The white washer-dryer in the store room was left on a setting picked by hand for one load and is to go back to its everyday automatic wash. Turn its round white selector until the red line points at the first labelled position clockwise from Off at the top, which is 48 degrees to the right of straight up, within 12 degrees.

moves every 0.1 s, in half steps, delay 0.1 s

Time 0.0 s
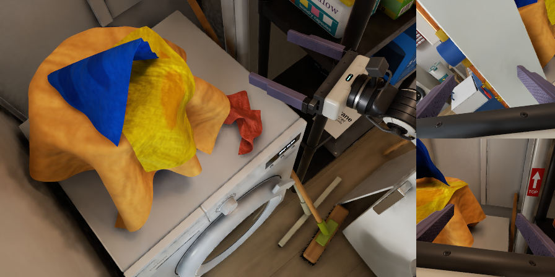C566 R514658366420514558559513579128e614706312 L409653224455524586585543532128e416701136

hold
R500502500 L500502500
Re502498494 Le501504506
Re504494490 Le505506508
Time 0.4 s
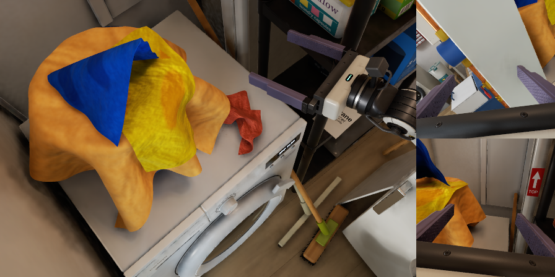C566 R514658366420514558559513579128e614706312 L409653224455524586585543532128e416701136

Re505494489 L500500500e506506509
R500500500e502494489 Le506506509
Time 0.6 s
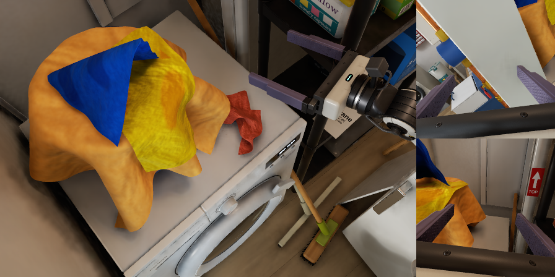C566 R514658366420514558559513579128e614706310 L409653224455524586585543532128e417702137

L500498500
L500500500
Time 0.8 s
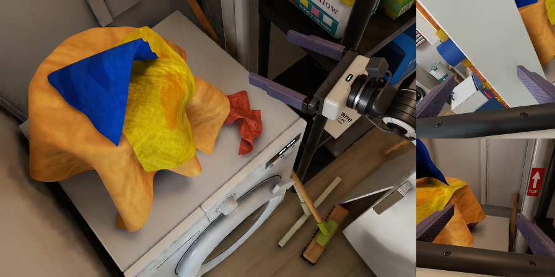C566 R514658366420514558559513579128e614705310 L409653224455524586584543532128e417702138

hold
hold
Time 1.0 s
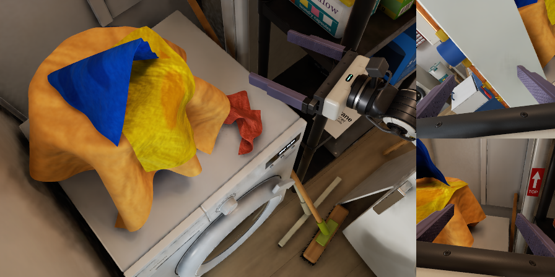C566 R514658366420514558559513579128e614705310 L409653224455524586585543532128e417702138

hold
L500498500
Re502498497 L500494500e499494502
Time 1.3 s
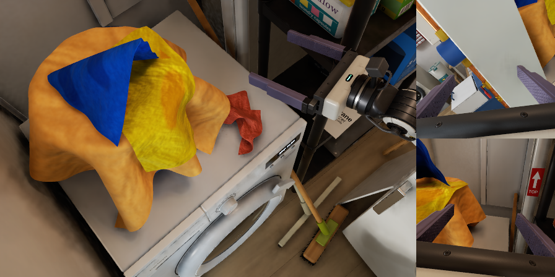C566 R514658366420514558559513579128e614705310 L409653224455524586585543532128e417702138

R500500500e502498494 L500488500e499490502
R500502500e501498491 L500484500e502484501
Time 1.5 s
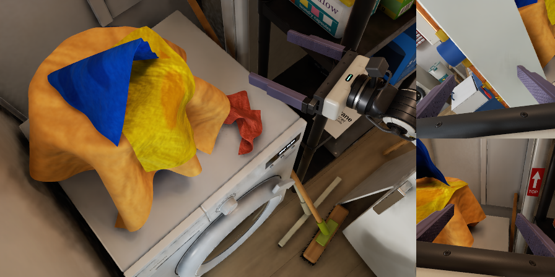C566 R514658366420514558559513579128e615705309 L409652224455524586585543532128e417701138

Re500496488 L500478500e500478500
Re502494485 L500472500e500474500
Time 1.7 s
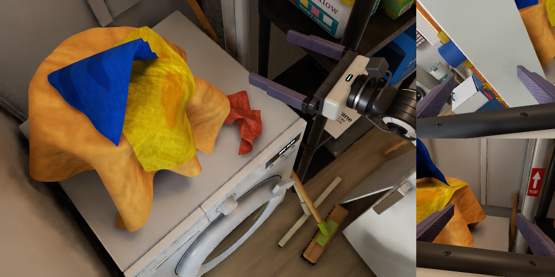C566 R514658366420514558559513579128e615704308 L409650224455524586585543532128e417698138

Re502494482 L500470500e500470500
Re502492482 L500466500e500466500
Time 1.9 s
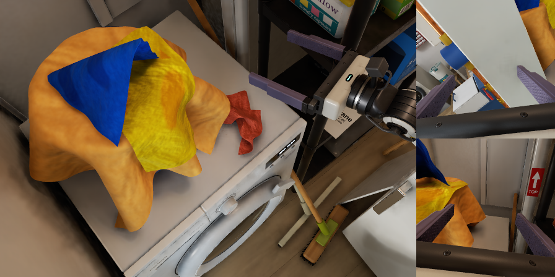C566 R514658366420514558559513579128e615704306 L409646224455524586585543532128e417695138

Re501490479 L500462500e500462500
Re501490477 L500460500e500460500
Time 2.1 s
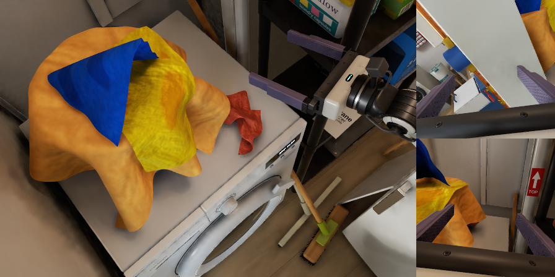C566 R514658366420514558559513579128e615703304 L409642224455524586585543532128e417691138

Re501488477 L500460500e500460500
Re501488477 L500460500e500460500
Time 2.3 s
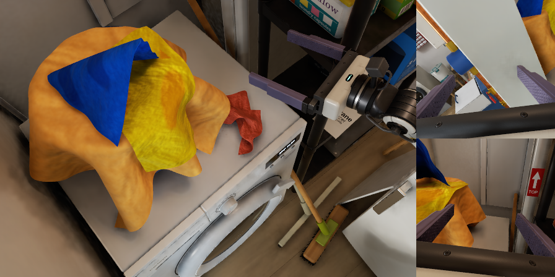C566 R514658366420514558559513579128e615702303 L409639224455524586585543532128e417688138

Re502486475 L500458500e500460500
Re502484475 L500460500e502462501
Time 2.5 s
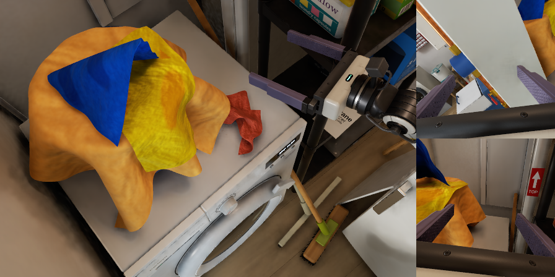C566 R514658366420514558559513579128e615700298 L409633224455524586585543532128e417681138

Re503484476 L500462500e502464501
Re502484478 L500466500e500466500
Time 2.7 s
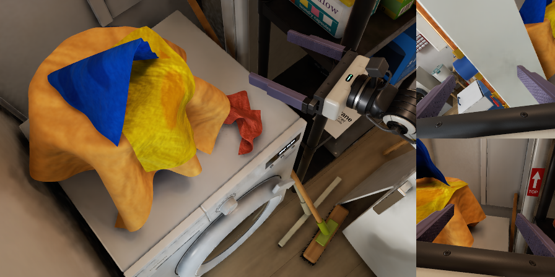C566 R514658366420514558559513579128e615699297 L409630224455524586585543532128e417679138

Re502486482 L500470500e500470500
R500498500e501486487 L500476500e500476500
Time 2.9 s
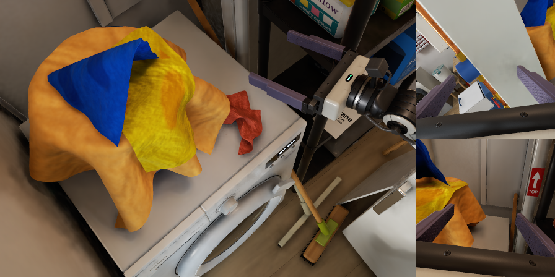C566 R514658366420514558559513579128e616696294 L409625224455524586585543532128e417674138

Re500488488 L500480500e500480500
L500484500e500484500
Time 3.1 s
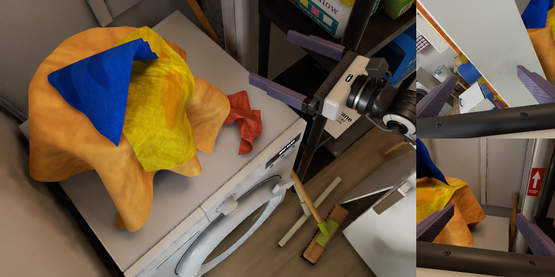C566 R514658366420514558559513579128e616696293 L409623224455524586585543532128e417673138

L500490500e500490500
hold
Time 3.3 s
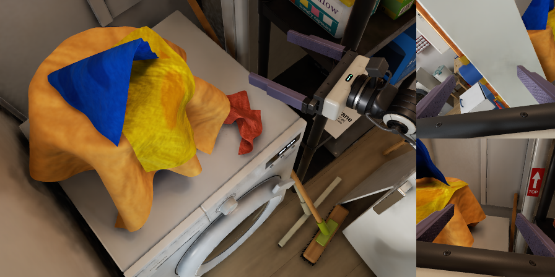C566 R514658366420514558559513579128e616695292 L409621224455524586585543532128e417671138

hold
R499502497
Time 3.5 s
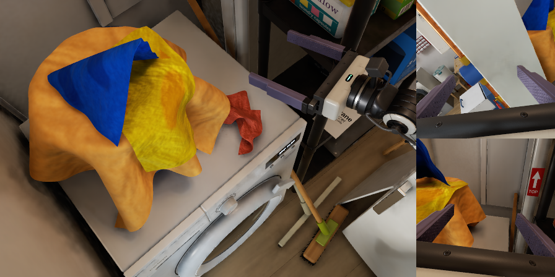C566 R514658366420514558559513579128e616695291 L409621224455524586585543532128e417670138

R501520479500500504500
R501542458496502510500
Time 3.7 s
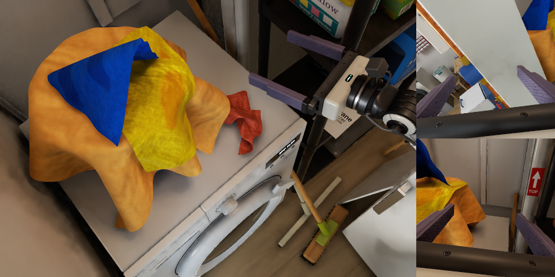C566 R514659365420513558559514579128e616696289 L409621224455524586585543532128e417670138

R500566436493502515500
R500578425491502518496
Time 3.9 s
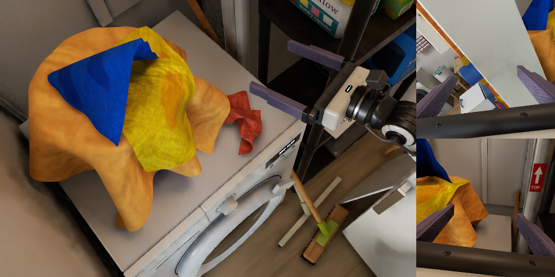C566 R514663361419512558559516579128e616700285 L409621224455524586585543532128e417670138

R499584419488502519500
R496586420484502518493e503524365
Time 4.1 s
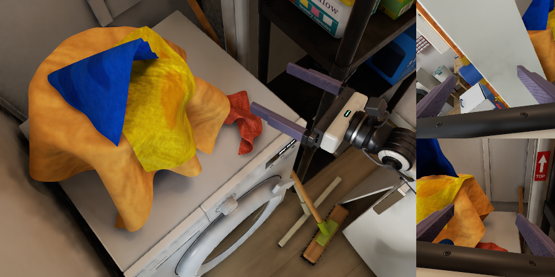C566 R514674351419507559558525577127e615709263 L409621224455524586585543532128e417670138

R495588421481502519500e509502373
R495590421477502521496e517486388
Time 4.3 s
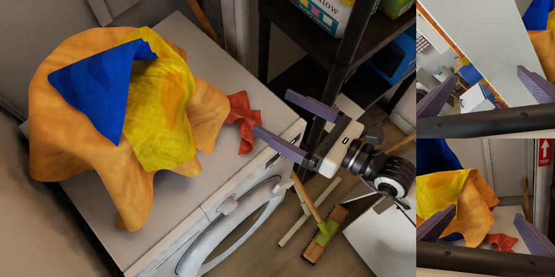C566 R513684342419505559557534575121e616709248 L409621224455524586585543532128e417670138

R494590423474502522500
R490588425472502522497
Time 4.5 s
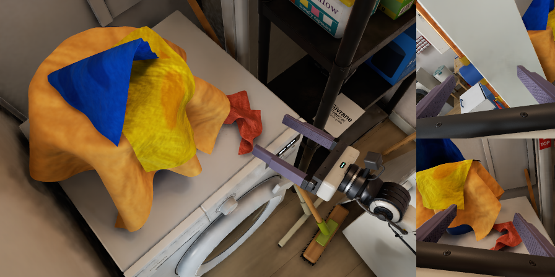C566 R513694333420504560555546570117e618707237 L409621224455524586585543532128e417670138

R486588429468502525500
R483588433465502525495
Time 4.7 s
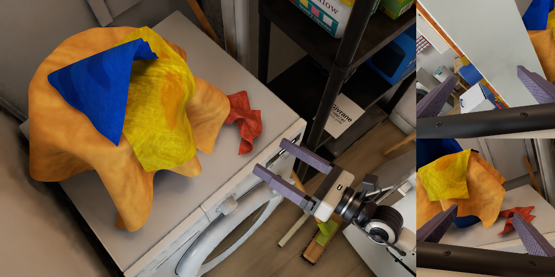C566 R512703325420503560551558564114e621703232 L409621224455524586585543532128e417670138

R482588439461502528500
R476588445456504532496e515496528
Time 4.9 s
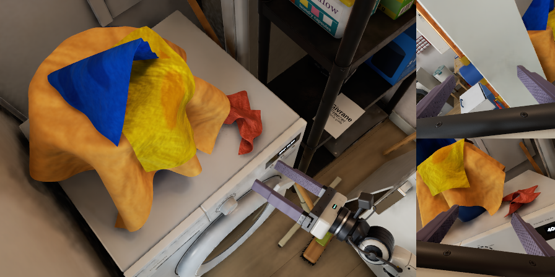C566 R510711319420503560546568557109e623702232 L409621224455524586585543532128e417670138

R469588452453506537500e492514528
R465578461454506535500e479524529
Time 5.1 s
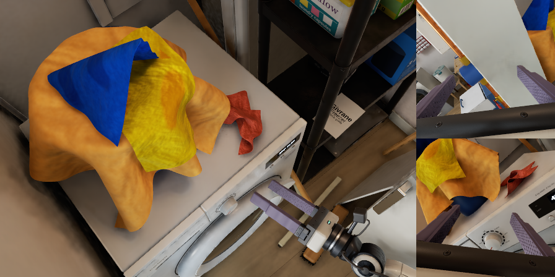C566 R508721313421504561538581544105e625701235 L409621224455524586585543532128e417670138

R478546479470504521500e489514536
R493514493e505502541
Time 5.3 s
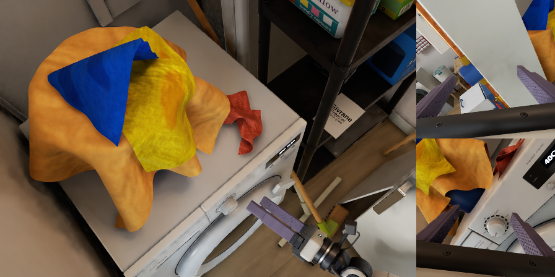C566 R503731308422504563525594525105e622704241 L409621224455524586585543532128e417670138

Re512496545
R498502499499500502497e508496548
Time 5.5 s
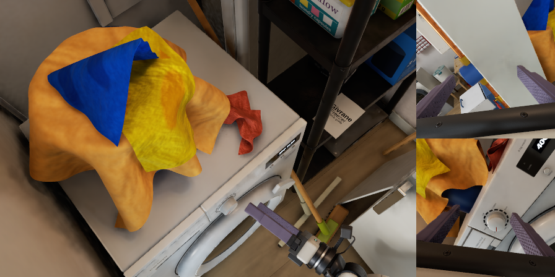C566 R503732307423504563524594523105e624704246 L409621224455524586585543532128e417670138

R482526495482504517500e483514534
R461554490463508533500
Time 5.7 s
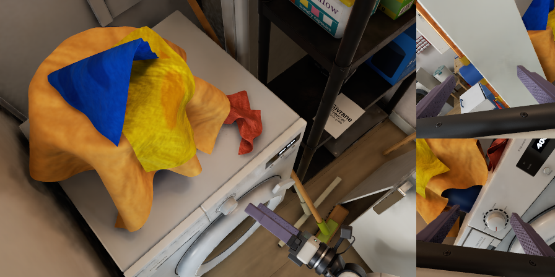C566 R503733307423504564522595521105e622705250 L409621224455524586585543532128e417670138

R455554493459510538500
R456544498465508537500e443534516
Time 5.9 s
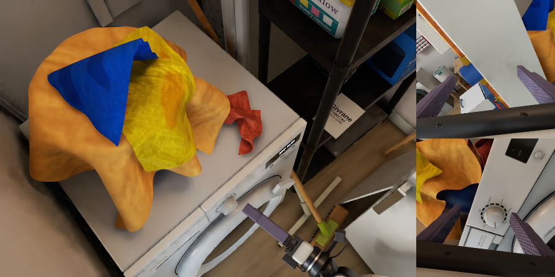C566 R498739306425503566508600505102e615710251 L409621224455524586585543532128e417670138

R465536504471506531500e451526528
R472526506478504524500e463518521 L500500500
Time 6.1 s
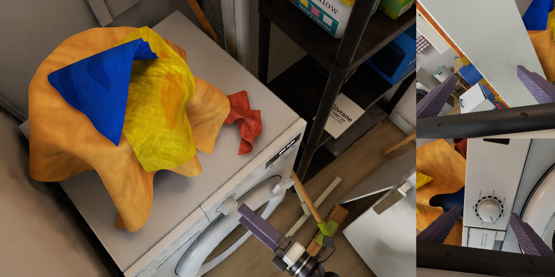C566 R494743306426501567497600495102e612711252 L409621224455524586585543532128e417670138

R483514504487502513500e479510508
Re493504500
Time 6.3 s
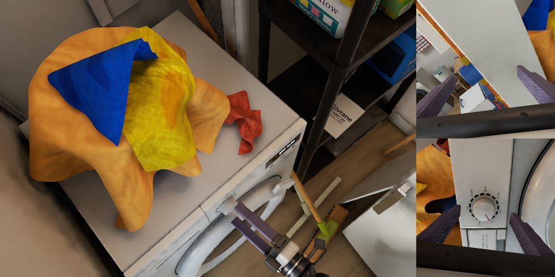C566 R491746307427500569487598487102e608714255 L409621224455524586585543532128e417670138

R501500498498500499500
hold
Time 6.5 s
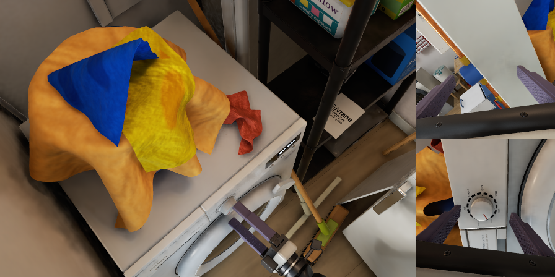C566 R490746307428500569485598485102e607714255 L409621224455524586585543532128e417670138

R499500502500500500472
R494496513500506500500
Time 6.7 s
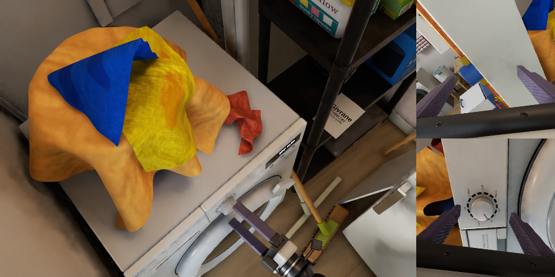C566 R490746307428500569485598484102e607714255 L409621224455524586585543532128e417670138

R488488523500510500460e479508499
R485486524500512500500e475508506
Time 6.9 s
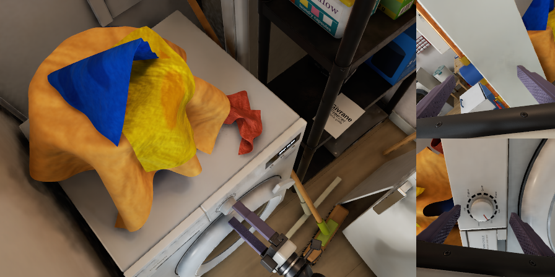C566 R490746308429500570485598485102e606715254 L409621224455524586585543532128e417670138

R488492519500510500500e478508505
R492498509e487506501
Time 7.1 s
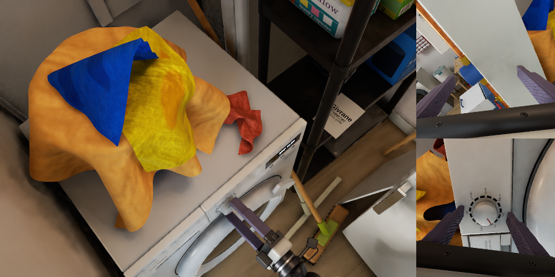C566 R488744311433500574484598486066e602716255 L409621224455524586585543532128e417670138

Re496502500
hold
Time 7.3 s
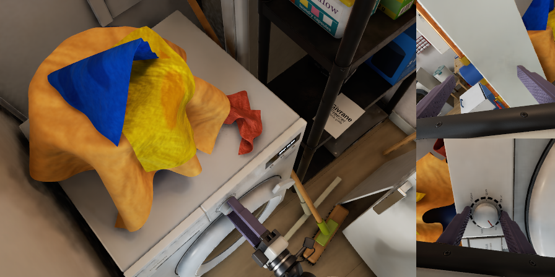C566 R487744312434500575484598486062e601716255 L409621224455524586585543532128e417670138

R500500500500500500477
hold
hold
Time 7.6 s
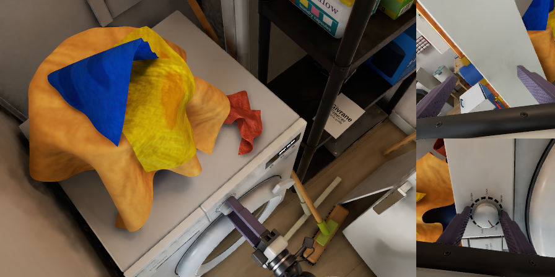C566 R487744312434500575484598486062e601716255 L409621224455524586585543532128e417670138

hold
hold
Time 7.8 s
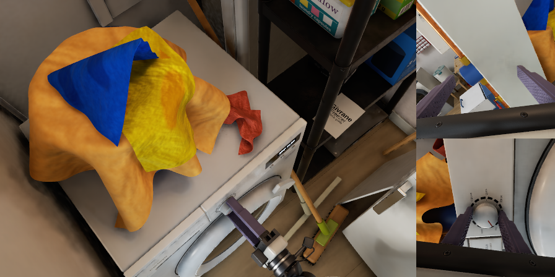C566 R487744312434500575484598485051e601716255 L409621224455524586585543532128e417670138

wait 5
R502494501
hold
hold
R502494501520502480500
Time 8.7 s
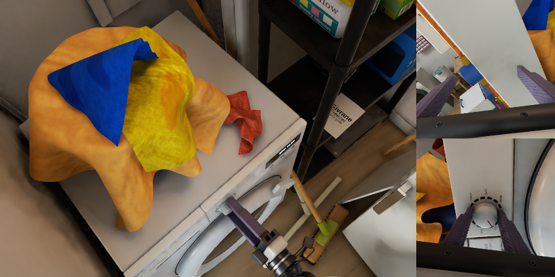C566 R487744312433500575484598485051e601716255 L409621224455524586585543532128e417670138

R502494501539502456500e499500497
R502494501556500438500
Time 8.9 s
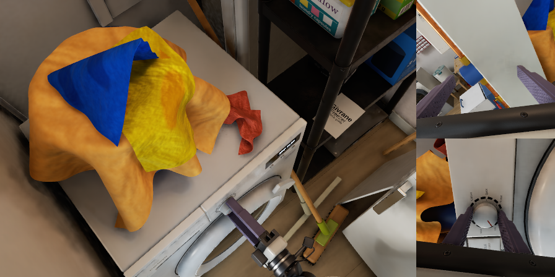C566 R487744312434500575495600495051e601716254 L409621224455524586585543532128e417670138

R502494501566500426500e503500499
R502494501571500422500
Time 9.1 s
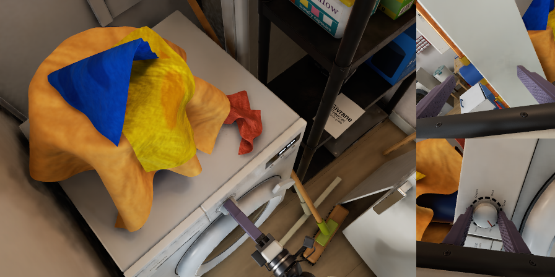C566 R487744312434501575513599511051e601716254 L409621224455524586585543532128e417670138

R502494501574500421500e501500503
R502496501574500421500
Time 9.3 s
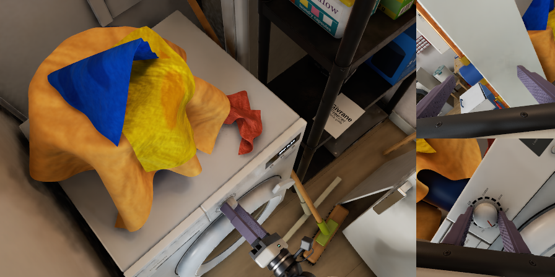C566 R487744312433501575547578540051e602716254 L409621224455524586585543532128e417670138

R502496501574500421500e498500506
R502496501574500421500
